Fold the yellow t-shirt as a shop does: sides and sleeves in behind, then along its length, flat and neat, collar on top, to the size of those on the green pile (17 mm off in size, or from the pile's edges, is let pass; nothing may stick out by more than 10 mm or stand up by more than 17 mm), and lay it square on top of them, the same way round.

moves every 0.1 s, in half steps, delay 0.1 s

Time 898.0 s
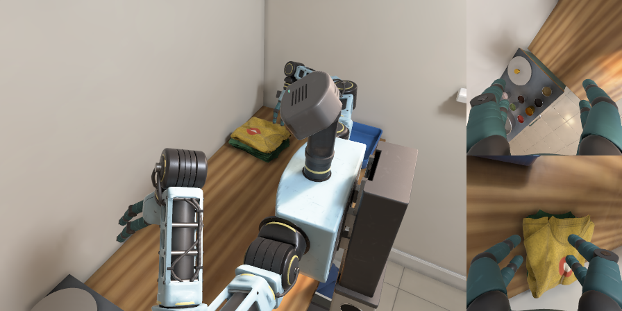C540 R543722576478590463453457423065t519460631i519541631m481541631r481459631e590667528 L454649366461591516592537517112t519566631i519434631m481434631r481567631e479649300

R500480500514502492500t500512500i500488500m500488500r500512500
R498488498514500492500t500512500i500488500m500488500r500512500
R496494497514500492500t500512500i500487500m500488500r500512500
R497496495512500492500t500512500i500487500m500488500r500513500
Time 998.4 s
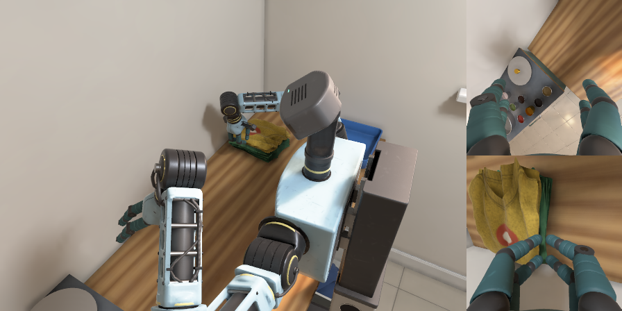C540 R498725547519593530451536421004t519490631i519510631m481510631r481490631e564675531 L454649366461591516592537517112t519566631i519434631m481434631r481567631e479649300

R497510493
hold
R502498498500500500500
hold
hold
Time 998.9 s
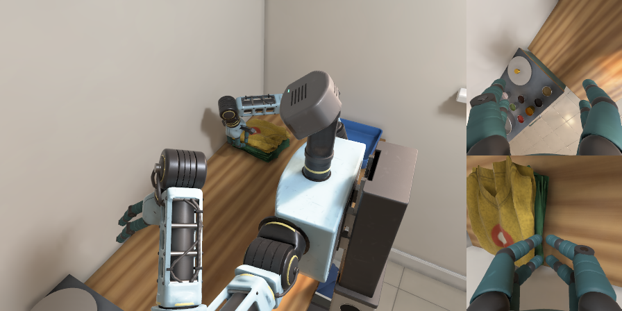C540 R497727546519593532451537421004t519490631i519510631m481510631r481490631e563676531 L454649366461591516592537517112t519566631i519434631m481434631r481567631e479649300

R502502498
R504506499
R507510497
R507510495
R507512495
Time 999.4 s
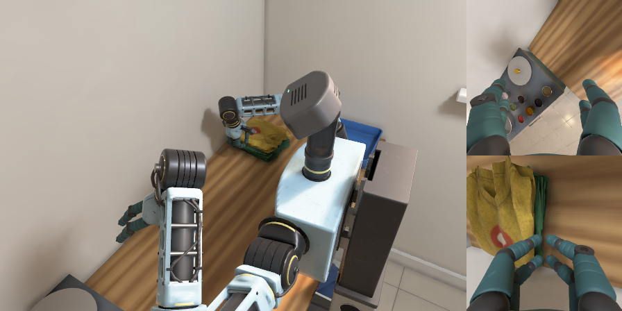C540 R497728546520593532451537421004t519490631i519510631m481510631r481490631e563676531 L454649366461591516592536517112t519566631i519434631m481434631r481567631e479649300

R507512495
R509512496
R509512496
R507512495
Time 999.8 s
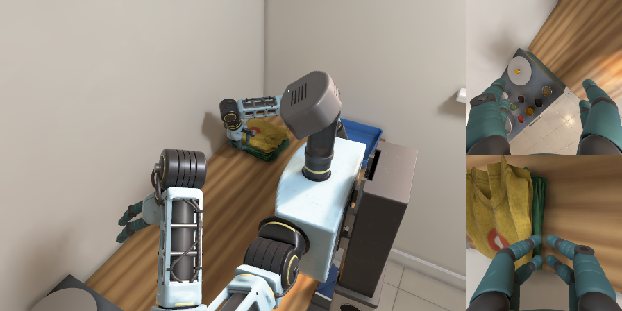C540 R498730545519593532451537421004t519490631i519510631m481510631r481490631e564677531 L454649366461591516592536517112t519566631i519434631m481434631r481567631e479649300

R507512497
R507512497
R506512499
R508512499
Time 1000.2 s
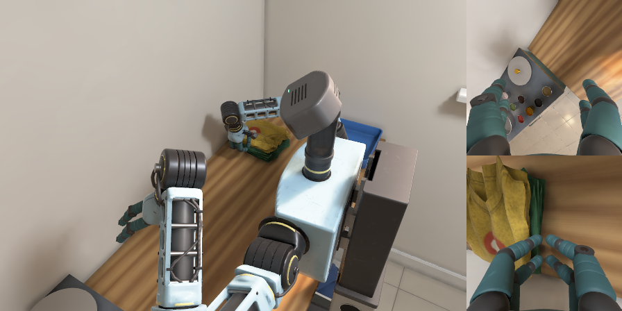C540 R499732545519593532451537421004t519490631i519510631m481510631r481490631e565677531 L454649366461591516592536517112t519566631i519434631m481434631r481567631e479649300

R508512501
R508508503
R507504505
R505500507
